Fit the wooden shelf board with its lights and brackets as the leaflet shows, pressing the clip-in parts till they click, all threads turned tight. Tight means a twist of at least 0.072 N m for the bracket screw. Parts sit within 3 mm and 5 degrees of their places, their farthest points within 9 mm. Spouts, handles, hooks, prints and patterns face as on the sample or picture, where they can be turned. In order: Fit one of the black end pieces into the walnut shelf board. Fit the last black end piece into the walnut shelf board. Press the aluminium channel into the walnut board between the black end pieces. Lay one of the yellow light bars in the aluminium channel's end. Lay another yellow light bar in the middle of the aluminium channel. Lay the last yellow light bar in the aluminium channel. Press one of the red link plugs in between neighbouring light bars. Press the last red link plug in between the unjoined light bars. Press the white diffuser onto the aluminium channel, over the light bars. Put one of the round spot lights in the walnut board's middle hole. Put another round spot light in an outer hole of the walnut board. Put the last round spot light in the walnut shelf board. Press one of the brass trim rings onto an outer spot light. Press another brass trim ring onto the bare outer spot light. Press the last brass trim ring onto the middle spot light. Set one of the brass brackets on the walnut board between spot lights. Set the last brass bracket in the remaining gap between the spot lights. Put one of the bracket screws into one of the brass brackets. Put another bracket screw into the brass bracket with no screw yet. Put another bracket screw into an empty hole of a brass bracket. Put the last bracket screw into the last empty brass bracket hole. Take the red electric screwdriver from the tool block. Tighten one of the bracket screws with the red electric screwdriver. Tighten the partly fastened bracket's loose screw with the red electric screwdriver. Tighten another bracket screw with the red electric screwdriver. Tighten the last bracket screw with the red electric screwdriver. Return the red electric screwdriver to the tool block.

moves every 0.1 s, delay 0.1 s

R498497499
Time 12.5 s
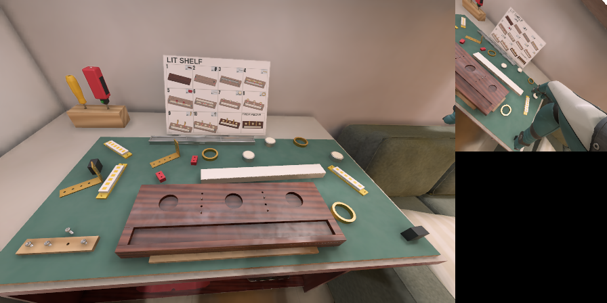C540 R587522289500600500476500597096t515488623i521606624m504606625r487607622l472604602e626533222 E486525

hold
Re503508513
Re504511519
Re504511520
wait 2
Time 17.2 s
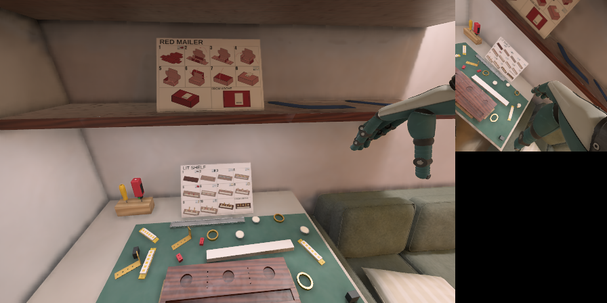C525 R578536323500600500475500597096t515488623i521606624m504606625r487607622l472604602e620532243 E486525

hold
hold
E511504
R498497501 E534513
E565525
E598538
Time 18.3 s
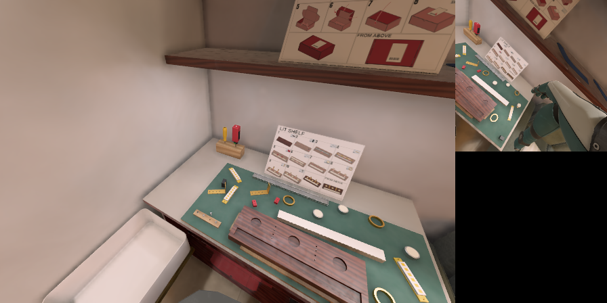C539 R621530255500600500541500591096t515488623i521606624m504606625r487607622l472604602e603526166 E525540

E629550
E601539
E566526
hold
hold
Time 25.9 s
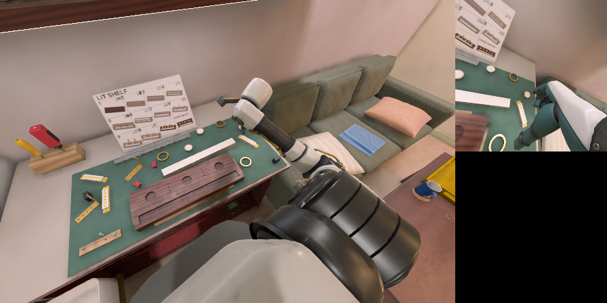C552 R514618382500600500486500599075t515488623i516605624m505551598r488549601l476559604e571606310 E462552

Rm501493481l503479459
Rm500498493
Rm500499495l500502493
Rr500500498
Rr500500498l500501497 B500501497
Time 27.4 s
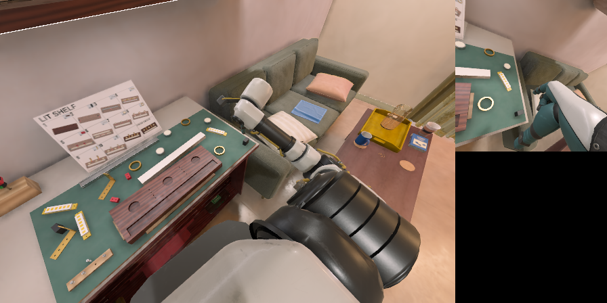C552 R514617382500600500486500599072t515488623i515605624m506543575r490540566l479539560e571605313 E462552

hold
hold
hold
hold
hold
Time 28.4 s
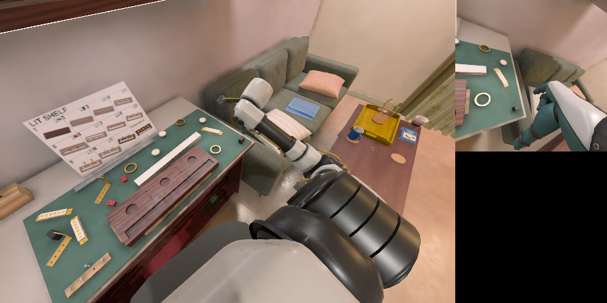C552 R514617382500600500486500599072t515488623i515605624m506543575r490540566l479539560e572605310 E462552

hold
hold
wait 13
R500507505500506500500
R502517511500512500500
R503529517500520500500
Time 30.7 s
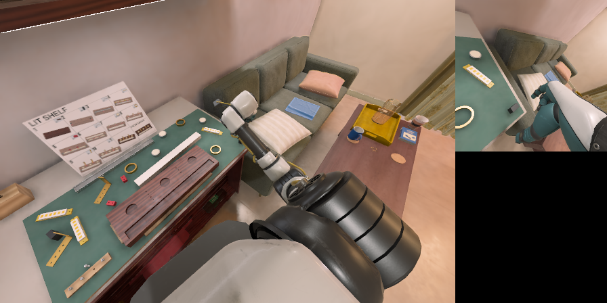C552 R517635393500600499527500596054t515498625i515590626m506543575r490540566l479539560e549619306 E462552

R505541519501523499500t500509499i500490500
R504538514501517499500t500510500i500496500
R503530508501510500500t500510500i500497500
R502520503t500504500i501493499m500500499l500500499
R501510500t501516498i502478496m500500497r500501498l500500498
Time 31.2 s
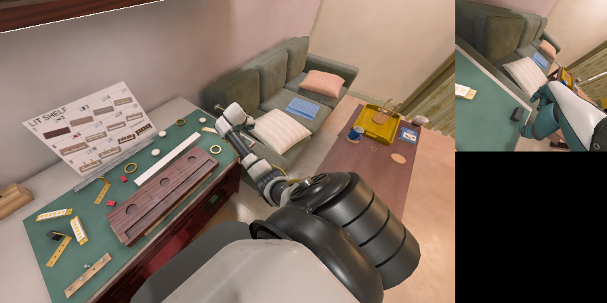C552 R519655402500600500558500582031t515514625i515578626m506543575r490540566l479539560e536620307 E462552

Rt500501500i500497500m500501500r500501500l501500500
Rt500499500i499507501m500500501l500500501
Rr500500501
hold
hold
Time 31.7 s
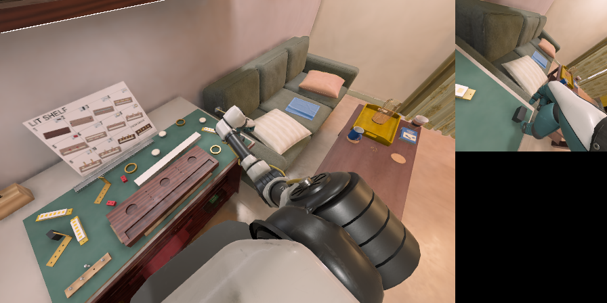C552 R519657402500600500558500581028t515517624i515575625m506543574r490541566l478539560e536620307 E462552

hold
R501498498
hold
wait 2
R500505500
R500513500
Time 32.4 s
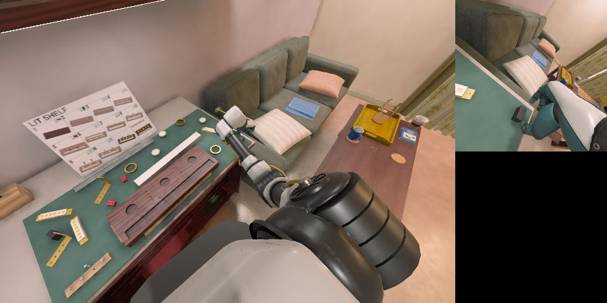C552 R520657402500600500558500581028t515517624i515576625m506543574r490540566l478539560e536620307 E462552

R500518500
R500518499t500506500i500495500
R501513499
R500508499t500506500i500495500
R500502499t500504500i500495500
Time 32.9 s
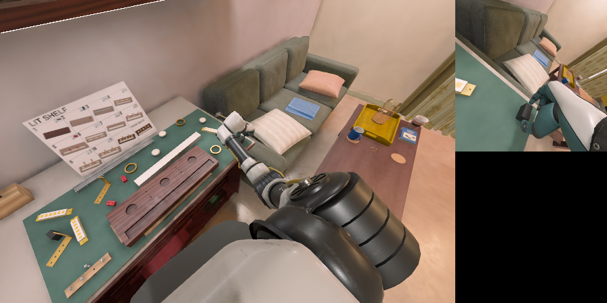C552 R520665402500600500558500581021t515522624i515572625m506543574r490540566l478539560e535621306 E462552

Rt500504500i500495500
Rt500499500i500499500
Rt500504499i500496499m500500499r500500499l501500499
R500499499t500508498i501491498m500500497r500500497l501500497
Rt500510498i501490498
Rt500510498i501490498m500500497r500500497l501500497
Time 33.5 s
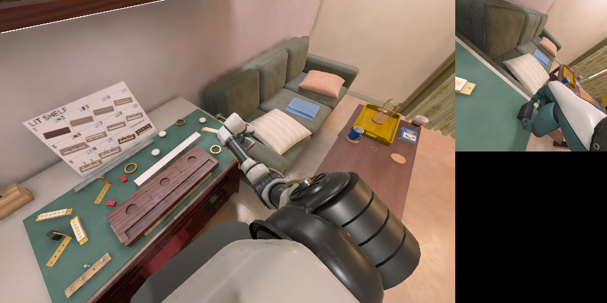C552 R520666402500600500558500581017t515524624i515569625m506543571r490540563l479539557e535621306 E462552

Rt501510498m500500497r500500497l500500498
Rm500500497l500500498
Rm500500497r500500497l500500498
hold
R499491499m500500497r500500497l500501498
R499478498
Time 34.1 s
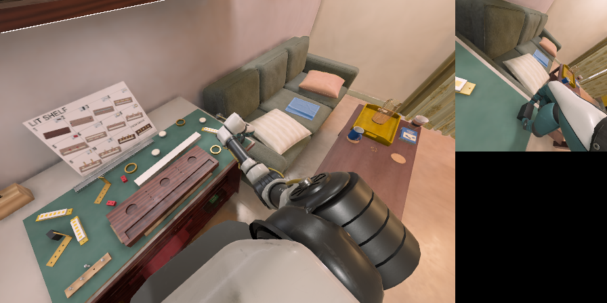C552 R520666402500600500558500581017t515524624i515569625m506543567r491540560l479540554e535621306 E462552

R494464494500495499500m500500497r499501498l500501498
R486456486499487499500
R477462477498478499500
R471478471498471499500m500501499r500501499l500501499
R468493468498468499500
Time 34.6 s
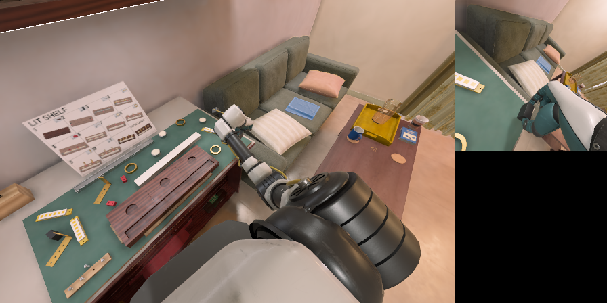C552 R514651396501600499541500591017t515524624i515569625m506543564r490541557l478541552e538623302 E462552

R467498468498467499500
R466499468497466499500m500501499r500502499
R466499468497466499500
R466499468497466499500
R467499468497467500500
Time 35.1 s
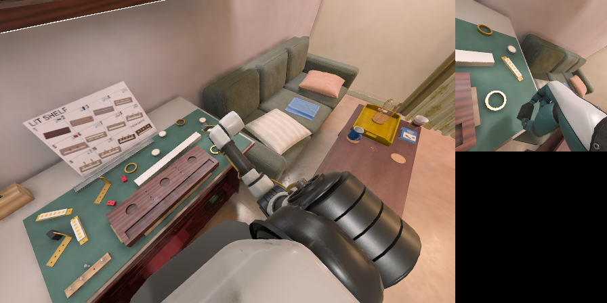C552 R498650381505600497487504599018t515524624i515569625m506545562r490543556l478542551e538627293 E462552

R466498468496467500500
R466499468496467500500
R468500470496469500500
R471503473496471501500
R478508478497478501500
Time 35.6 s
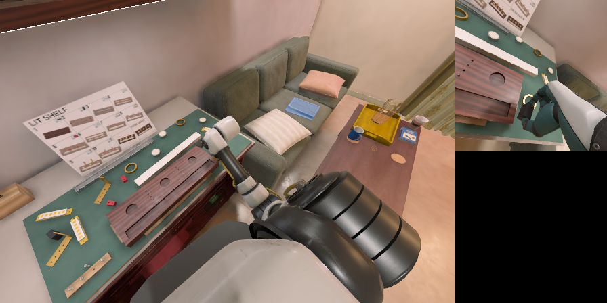C552 R483651367508600494438509578018t515524624i515569625m506545562r490543556l478542551e532629288 E462552

R486512486498486501500
R494512493499494500500
hold
hold
R500499499
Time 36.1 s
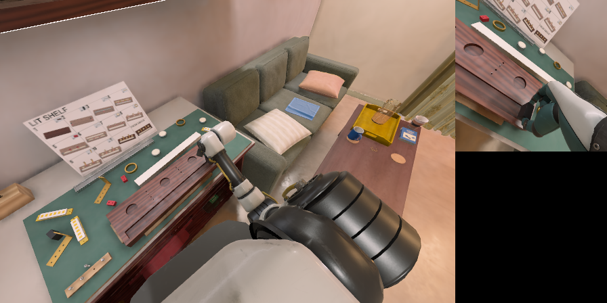C552 R478655362508599493425511566018t515524624i515569625m506545562r490543556l478542551e530630286 E462552

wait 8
R499499500
R500501501499500499500
R500503502498500499500
R499504501498500498500
R498503501
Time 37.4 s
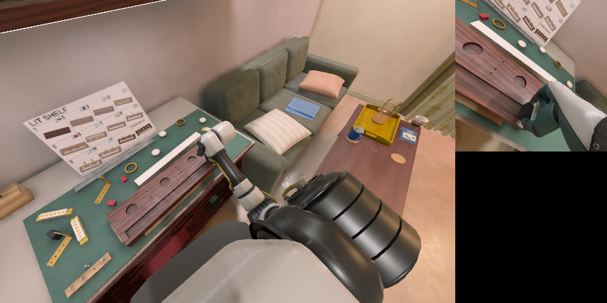C552 R478656363509599492426512566018t515524624i515569625m506545562r490543556l478542551e530630287 E462552

R497501501500500500500
R499500501503500503500
R502501499506500506500
R504502497507500508500
R504503497505500507500
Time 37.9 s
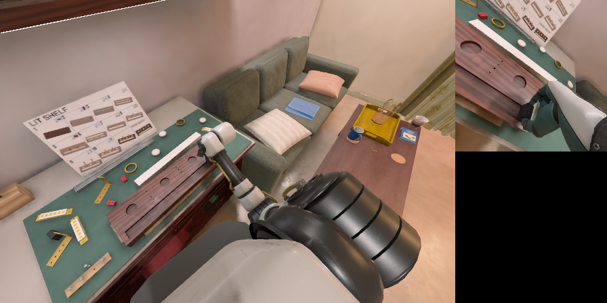C552 R478658363507600494425509566018t515524624i515568625m506545562r490543556l478542551e532630286 E462552

R503503498503500504500
R501502499502500502500
hold
hold
hold
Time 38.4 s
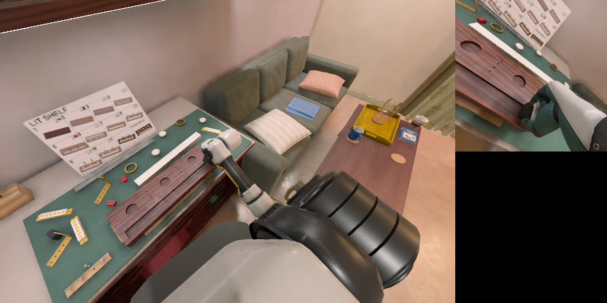C552 R479659363500600500425500566018t515524624i515568625m506545562r490543556l478542551e538631282 E462552

hold
hold
R499499500
R499500500
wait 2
R500503499499500500500
R500507498499500499500t501519495i503483495m500500502r500499501
R501510498498500499500t502529490i504473490l501500501
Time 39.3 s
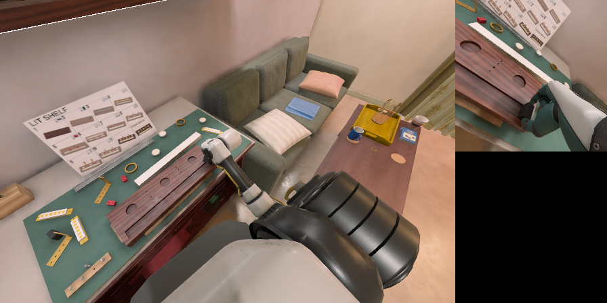C552 R479660363499600499425500566018t515524624i515568625m506545562r490543556l478542551e538631283 E462552

R501514497t503532488i505470488m500500501
R501516497497500498500r500501500l500500499
R501518496m500500499l500500499
R501518496r499501499
hold
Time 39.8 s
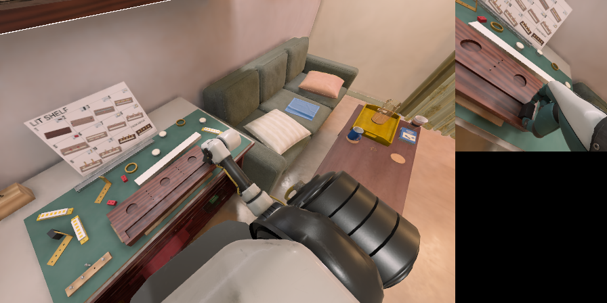C552 R479660364500600499425501566016t515526623i515568625m506545564r490543557l478542551e537631284 E462552

R502517497
hold
hold
R501507498499500499500
R500498500500500500500t502524493i504477492
R500497500501500500500t500508498i501492498
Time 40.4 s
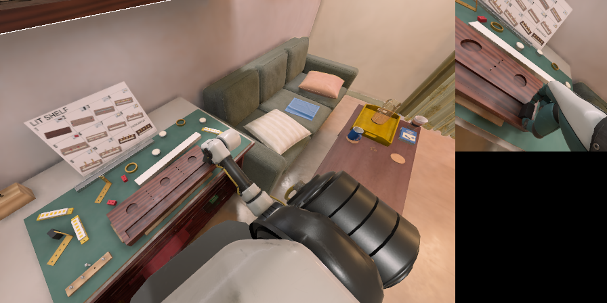C552 R479660364500600499425501566017t515525623i515567625m506545563r489543556l478542551e537631284 E462552

Rt500499500i500501500
Rt500498500i500503500
Rt500497500i500503500
hold
R499496500
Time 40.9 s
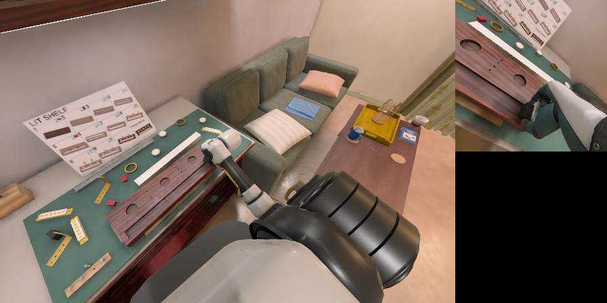C552 R479660363500600499425500566022t515521624i515571625m506545563r489543556l478542551e538631282 E462552

R499484500i500501500m500499504r500499502l500499501
R499470499t500503501i500498501m500499511r501497510l501497509
R499461499t500507499i501494499r501497509l501498508
R499462499t500503500i500498500r500499507l501499506
R499474499t500509498i501491498m500500501r500500501l500500501
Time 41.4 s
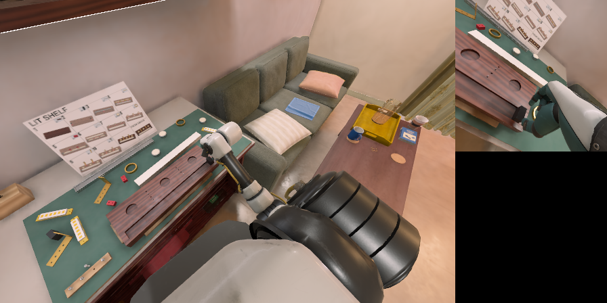C552 R479649363500600500425500566016t515525624i515568625m506544573r490540565l479539558e537630285 E462552

Rt500497501i500502501m500500501r500500501l500500501
R499497499t500507499i501493499m500500499r500500499l500500499
Rt499496501i499505501m500500501r500500501l500500501
Rt500497501
Ri499505501l500500501 B500500502
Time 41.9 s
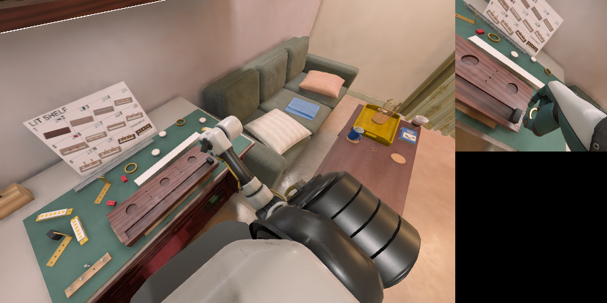C552 R479645363500600499425500566013t515527624i516566625m507544574r490540566l479539559e537629288 E462552

B501500507
B501499515
B501499524
B502499533
B503499541
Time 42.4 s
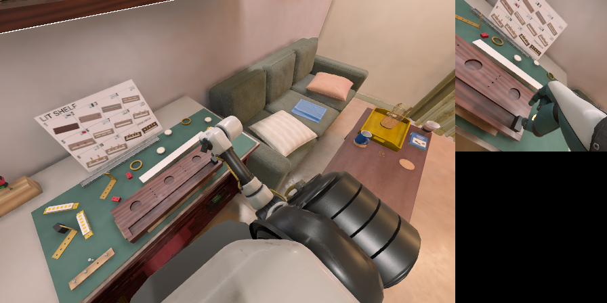C552 R479645363500600499425500566018t515524625i515569626m507544574r490540566l478539560e536629288 E462552

B503499548
R499499500 B503499555
B504498561
B504498567
B504498573
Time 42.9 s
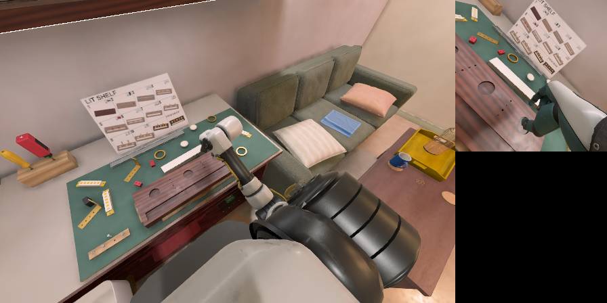C552 R479645363500600500425500566018t515524625i515569626m507544574r490540566l478539560e538629287 E462552

B504498577
B505498581
B505498582
B505498585
B505498586
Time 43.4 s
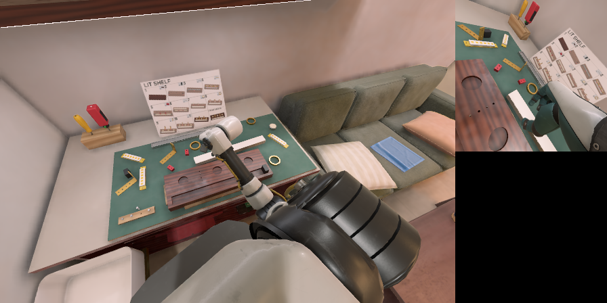C552 R479645363500600499425500566018t515524625i515569626m507544574r490540566l478539560e537629288 E462552

B506498586
B506498585
B505498584
B504498581
B505498578
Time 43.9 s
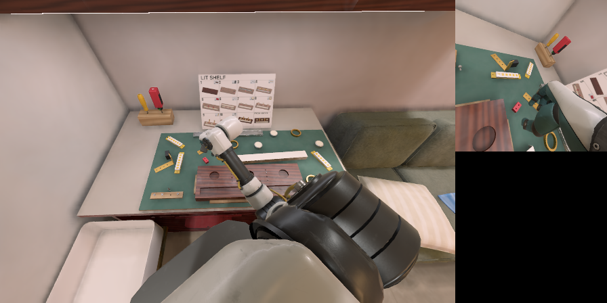C552 R479645363500600499425501566018t515524625i515569626m507544574r490540566l478539560e538629286 E462552

B505498575
B504498569
B503499564
B503499557
B503499551
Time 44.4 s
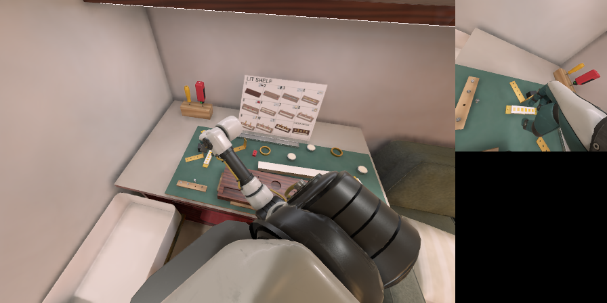C552 R479645363500600499425501566018t515524625i515569626m507544574r490540566l478539560e537629287 E462552

B503498544
B503499536
B502499528
B501500519
B500500511
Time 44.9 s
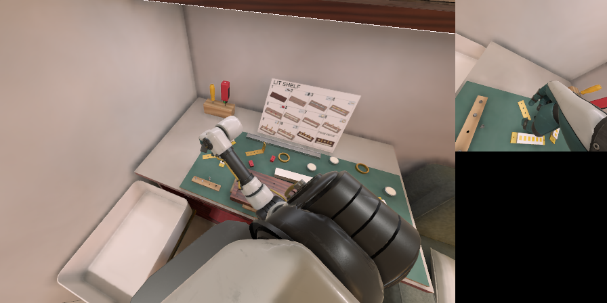C552 R479645363500600499425501566018t515524625i515569626m507544574r490540566l478539560e537629287 E462552

hold
hold
hold
hold
hold
hold
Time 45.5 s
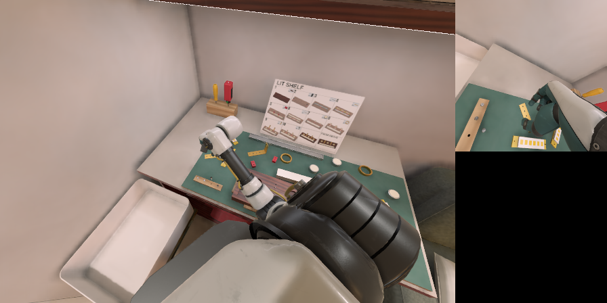C552 R479645363500600499425500566018t515524625i515569626m507544574r490540566l478539560e537629288 E462552

R503501508500495500500
R507504518500489500500
R512507530500482500500
R515509537500478500500
R517509542501476500500
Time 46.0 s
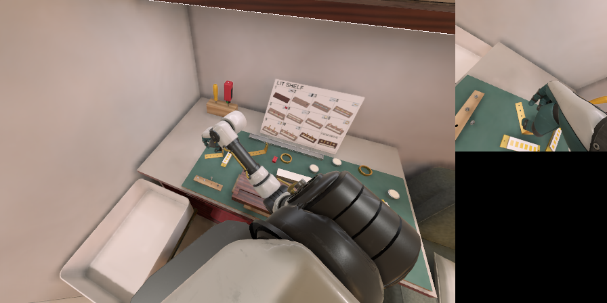C552 R483648373501600499413501549018t515524625i515569626m507544574r490540566l478539560e546623300 E462552

R517510542501476500500
R515512537501478501500
R512514530500481501500
R507515518500488501500
R503513508501494500500
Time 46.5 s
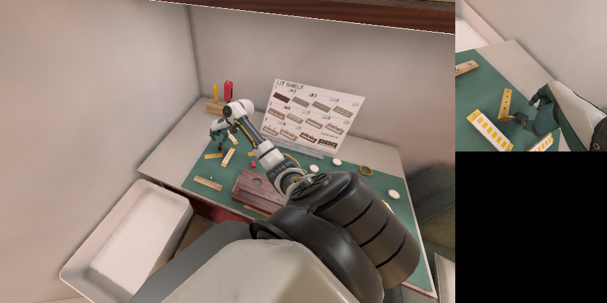C552 R490655390500600499402500518018t515524625i515569626m507544574r490540566l478539560e544613315 E462552

R501508500
hold
hold
R500498499500500500500
hold
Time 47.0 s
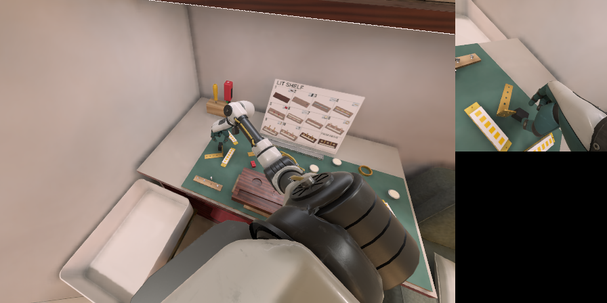C552 R490657390500600500401500517018t515524625i515569626m507544574r490540566l478539560e544614315 E462552

hold
R500506500
R500513500
R500518500
R499517500t500506500i500494500
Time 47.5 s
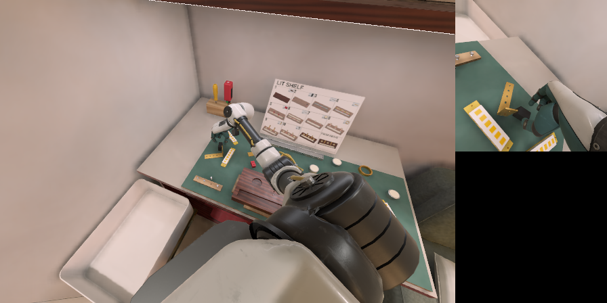C552 R490662391500600500401500517018t515524625i515569626m507544574r490540566l478539560e542614315 E462552

R499513499
R499508498t500506500i500494500
Rt500505500i501494500
Rt500504500i501494500
Rt500502499i500497499
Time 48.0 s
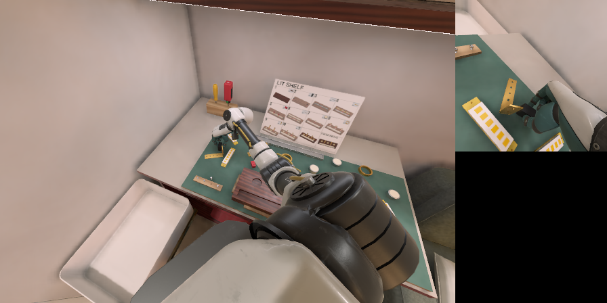C552 R490666391500600500401500517008t515531625i516562626m507544574r490540566l478539560e541614314 E462552

Rt501506498i501493498m500500498r500500498l500500498
R500500499t501511496i502490496m500500497r500500497l501500497
R500499499m500500497r500500497
Ri502489497m500500497r500500497l501501497
Ri501489497m500500497r500500497
Rt501510498m500500497r500500497l501500498
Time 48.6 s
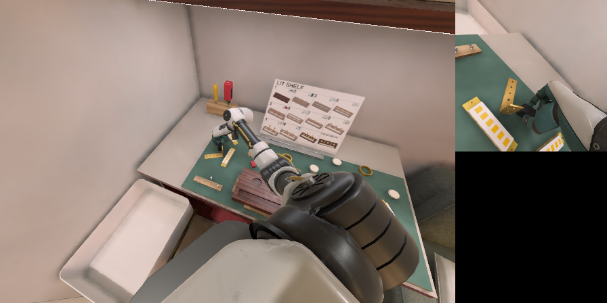C552 R490666391500600500401500517006t515532624i516561626m507544570r490540562l479540556e541614314 E462552

Rm500500497r500500497l500500498
hold
Rt501511497m500500497r500501497l500500498
hold
R500498498m500500497l500501498
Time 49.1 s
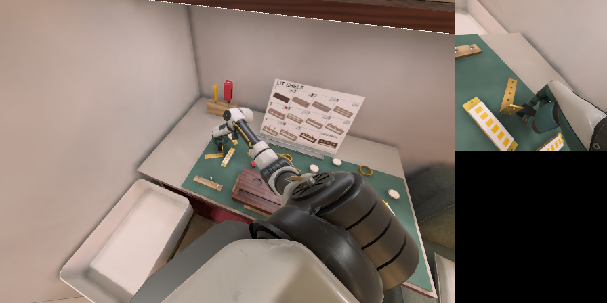C552 R490666391500600500401500517006t515531624i515561626m507544566r491541558l479540553e541614314 E462552

Rm500500497r499501498
hold
hold
R500485499m500501499r500502499l500501499
R500470499
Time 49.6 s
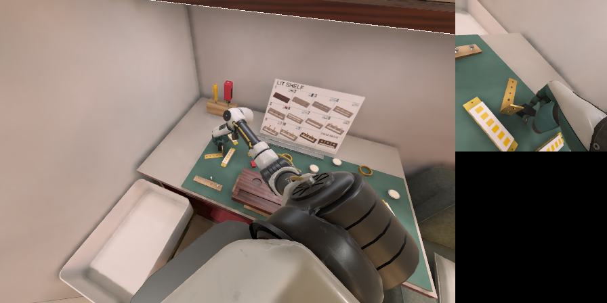C552 R490666390500600500401500517006t515531624i515561626m507544563r490542556l478541551e541615314 E462552

R500454499
R499447498
R500449499
R499458499
R500475499
